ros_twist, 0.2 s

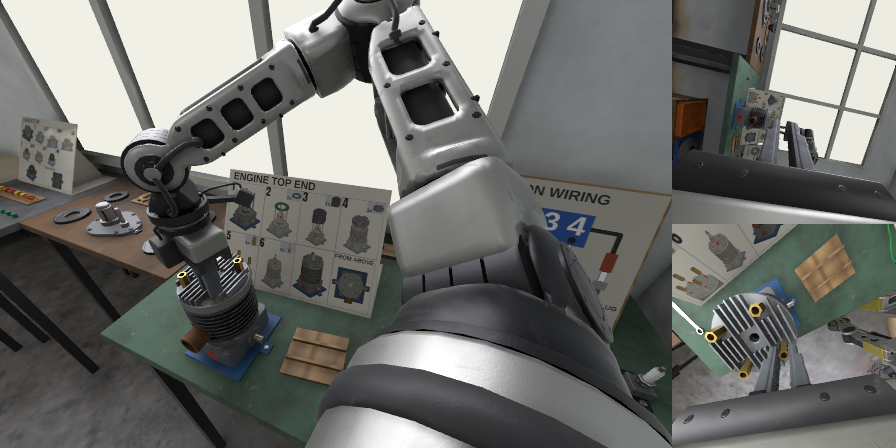R 401 -224 211, 0 0 -100, -99 14 0, 13. L 480 269 220, 36 -93 0, 0 0 100, 13. Base. Head -60 34. Camera 84 -77 526, 41 -72 -57, -87 -50 0

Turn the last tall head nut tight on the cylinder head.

right_twist: {linear: {x: 0.000, y: 0.000, z: 0.000}, angular: {x: 0.01, y: -0.02, z: -0.01}}
right_gripper: {position: 0.000}
left_twist: {linear: {x: 0.000, y: 0.000, z: 0.000}, angular: {x: 0.00, y: 0.00, z: 0.00}}
left_gripper: {position: 0.013}
cmd_vel: {linear: {x: 0.000, y: 0.000}, angular: {z: 0.00}}
head: {pan: 0.00, tilt: 0.00}
